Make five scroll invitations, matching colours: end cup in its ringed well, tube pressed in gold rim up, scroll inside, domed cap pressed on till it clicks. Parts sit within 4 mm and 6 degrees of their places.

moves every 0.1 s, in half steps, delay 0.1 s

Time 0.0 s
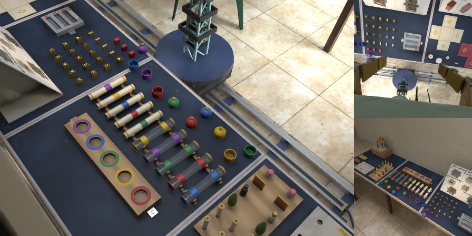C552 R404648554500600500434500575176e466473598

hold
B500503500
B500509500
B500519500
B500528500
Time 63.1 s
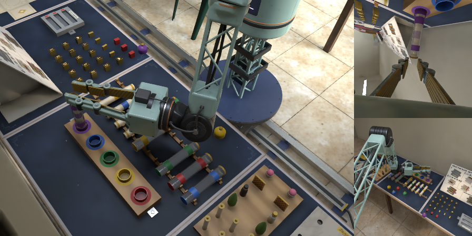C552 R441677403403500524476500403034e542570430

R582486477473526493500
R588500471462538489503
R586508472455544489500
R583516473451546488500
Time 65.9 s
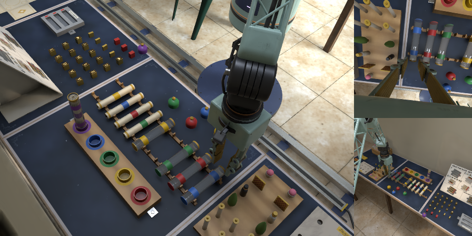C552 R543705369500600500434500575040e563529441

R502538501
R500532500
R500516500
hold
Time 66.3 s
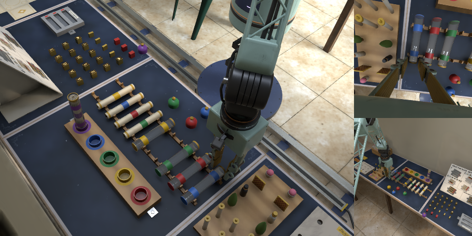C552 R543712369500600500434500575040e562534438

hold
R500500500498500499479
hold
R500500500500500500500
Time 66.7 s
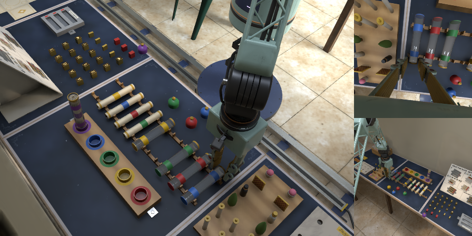C552 R543713369500600500434500575040e562534438

hold
hold
hold
hold
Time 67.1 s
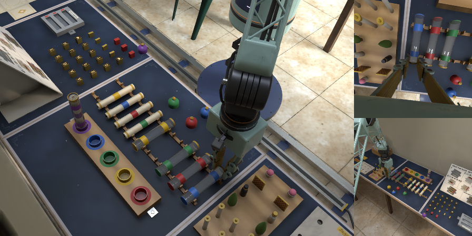C552 R543713369500600500434500575028e562534438

hold
R500474500
R495446502504498501500
R471428517520484505500
R442432529535468510500
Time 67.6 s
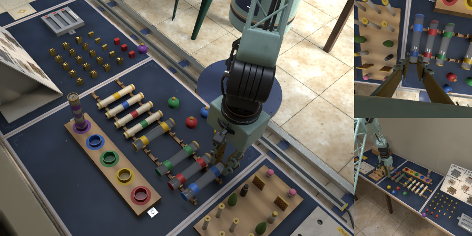C552 R542705370499600501432498573028e563530440

R423444533546460514500
R416450535551456517500
R413460532552454520500
R414462530554454523500
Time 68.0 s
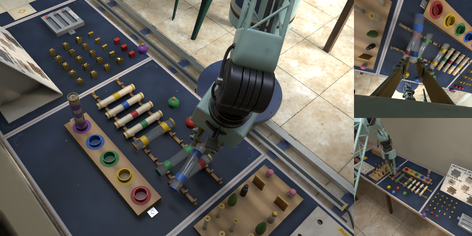C552 R525693377487595530414474544028e561533439

R416464528554454523500
R418466525554452523500
R416466524553450524500
R417468520553450524500
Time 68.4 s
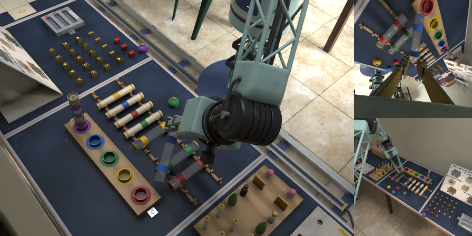C552 R507684383462577552410456500028e562547431

R418468518554450523500
R419470515552450522500
R421472515550450521500
R421476515550450521500
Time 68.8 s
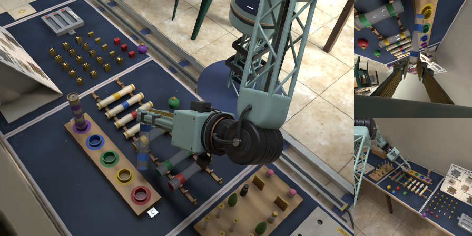C552 R488678387434550557425455453028e564558427

R423480516550450521500
R423482514550450521500
R424484512550450519500
R427490509547454516500
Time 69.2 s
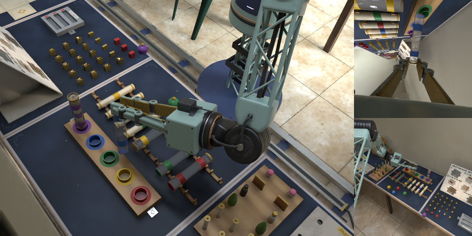C552 R471673390411520541454471416028e564562425

R433496505542458514500
R439502500536464512500
R449510493526476509500
R462514487515484505500
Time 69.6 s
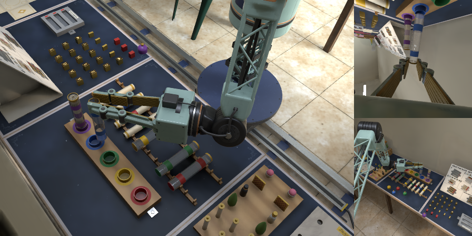C552 R457672391402503518482496402028e556564427

R480510489508492503500
hold
R502500501500498500500
hold
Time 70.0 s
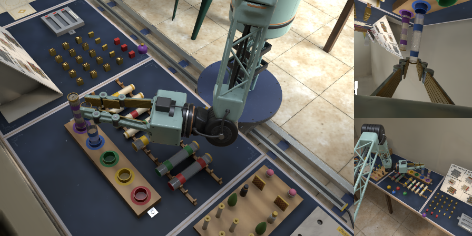C552 R453674389401500513487500401028e552568427

R498502499
R501508498
R502514501
R502520501
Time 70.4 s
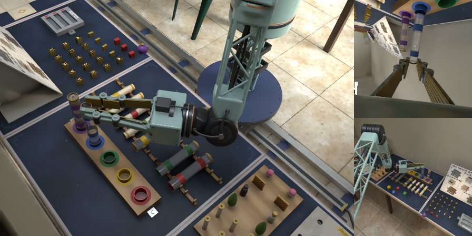C552 R453675389401500513487500401028e552568427

R500522500
R500524500
R500522500
R500520500
